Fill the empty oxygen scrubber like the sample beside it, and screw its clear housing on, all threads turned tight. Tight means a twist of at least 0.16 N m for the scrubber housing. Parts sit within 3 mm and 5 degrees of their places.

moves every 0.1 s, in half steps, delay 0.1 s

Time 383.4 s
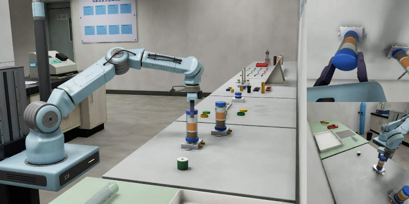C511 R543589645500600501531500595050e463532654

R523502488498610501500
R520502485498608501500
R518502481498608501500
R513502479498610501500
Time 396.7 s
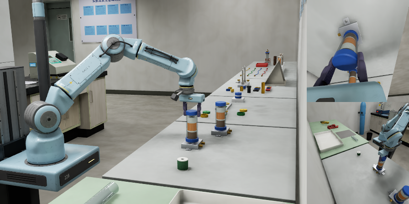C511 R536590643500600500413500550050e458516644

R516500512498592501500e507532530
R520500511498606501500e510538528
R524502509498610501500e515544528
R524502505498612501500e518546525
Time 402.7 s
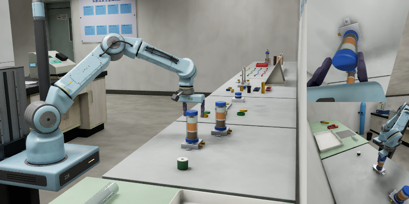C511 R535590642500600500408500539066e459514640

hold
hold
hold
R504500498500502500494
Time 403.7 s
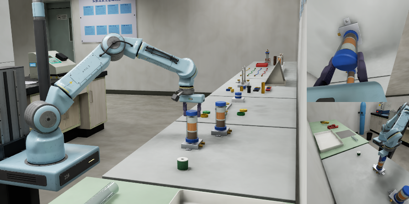C511 R535590642500600500408500539050e459514640

R510500509498560501500
R514500511498580501500
R516500512498594501500
R520500511498602501500
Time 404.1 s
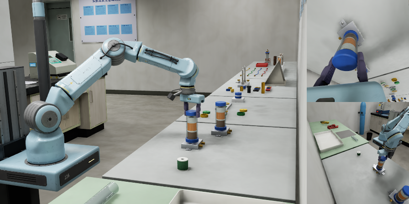C511 R537590644500600500431500572050e458520648

R523500507498608501500
R523500503498610501500
R522500499498602501500
R518500496498592501500
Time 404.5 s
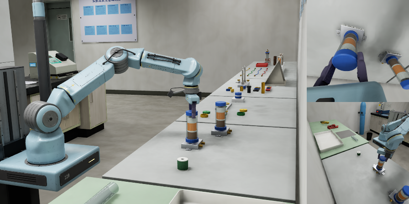C511 R542590645500600501511499599050e462532655

R517500495498590501500e517532504
R516500491498596501500e518532501
R514500487498602501500e517536504
R512500484496608502500e517538504
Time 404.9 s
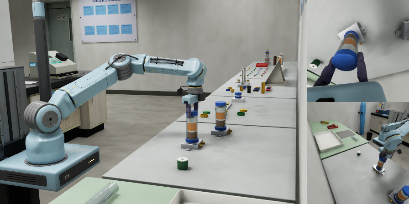C511 R546590644500600501566499575050e465537655

R508502483497606503500
R505500481499608503500
R500500480499608503500
R496500482499606503500
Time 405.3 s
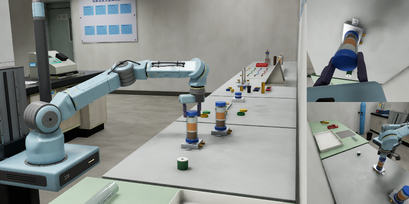C511 R547590639501600500600499503050e468545656

R493500484499606503500
R489500485499608503500
R486500489501608502500
R483500490501610502500
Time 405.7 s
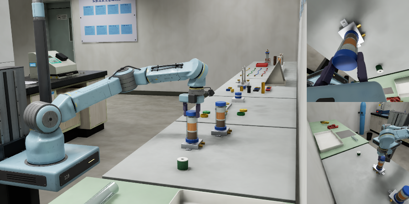C511 R545590634500600499566499425050e468554660

R482500495501604502500
R487500499500584500500e492508512
R489500500500566500500e487484510
R492500501501552502500e485476506
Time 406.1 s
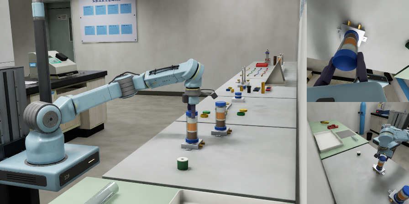C511 R541590633500600500503500400050e467557663

R493500503501544502500e488474503
R495500502501540502500e490476502
R495500504501540502500e490478502
R495500504500536500500e490478502
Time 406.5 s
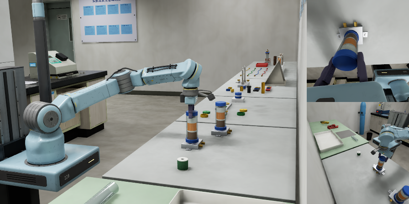C511 R539590634500600500475500403050e465554664

R495500504500530500500e492482501
R499500503
hold
hold
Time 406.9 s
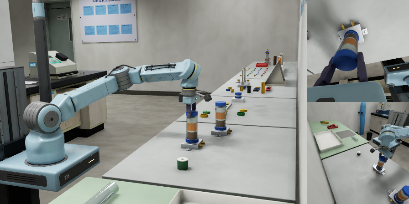C511 R538590634500600500456500410050e463550664

R501500502500510500500
R499500503501518502500
R497500503501520502500
R497500503500522500500
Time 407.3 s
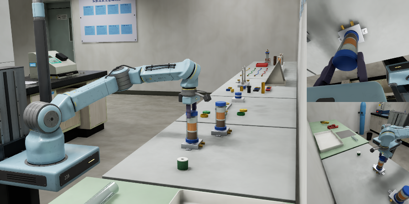C511 R537591634500600500451500413051e463551665

R497500503
hold
hold
R499500503500506500521
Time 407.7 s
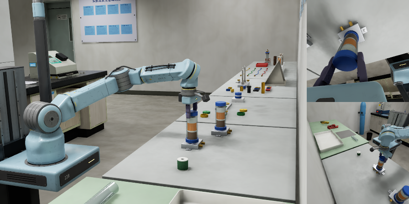C511 R537590634500600500445500416051e463552665

hold
hold
hold
hold
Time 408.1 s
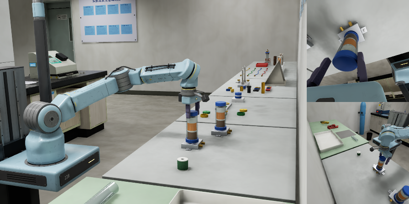C511 R537590634500600499443500418072e463552665

hold
R496496500
R493488494
R492468491502498499500
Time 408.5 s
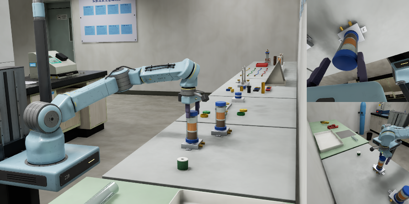C511 R536589634500600500443500418072e463551665

R492444492501500497500
R482428495502500490500
R470428496506500480500
R461436495508500473500
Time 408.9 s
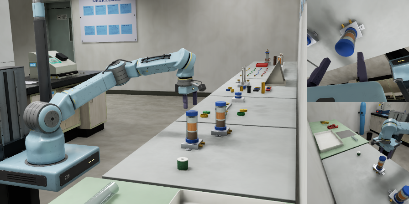C511 R533577633506600502443505418072e460544665

R458444494506500469500
R463456495506500473500
R474472496504500483500
R488486497502500490500
